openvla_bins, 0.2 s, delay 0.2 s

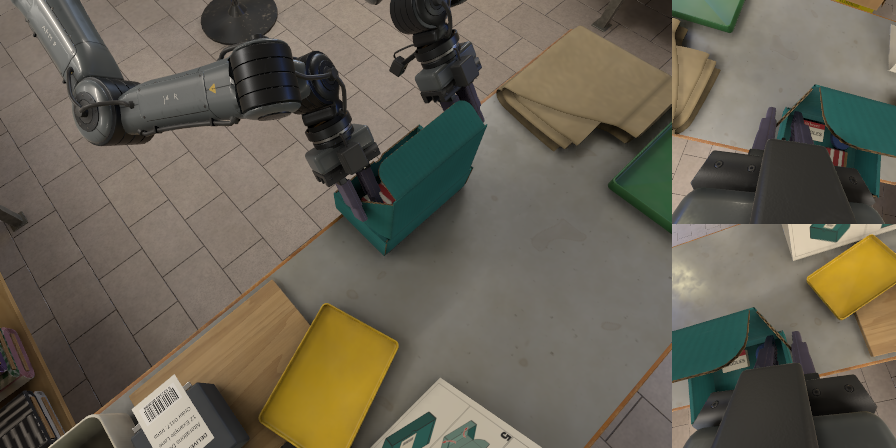R 51 -28 632, 43 79 45, -82 55 -18, 24. L 230 -175 684, 51 72 48, -70 67 -25, 24. Base. Camera 722, -6 -41 -91

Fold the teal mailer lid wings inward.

127 128 131 136 125 139 0 121 131 128 135 118 126 0 128 128 128
